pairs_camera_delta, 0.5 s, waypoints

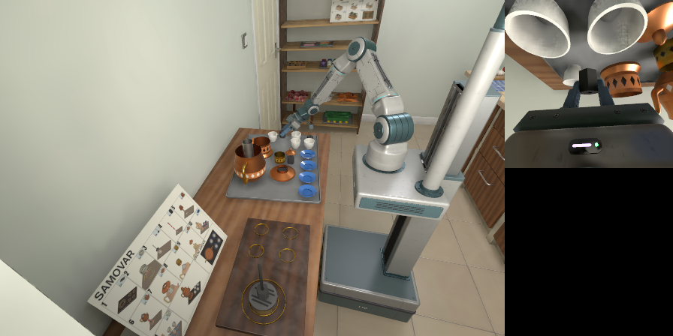R 179 -210 1468, -63 55 55, -14 62 -77, 31. Camera 827, -8 -79 -61

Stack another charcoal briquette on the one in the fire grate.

position x=-37 y=+87 z=-185 rotation rx=-1.1 ry=-9.9 rz=-7.5 grip=-31
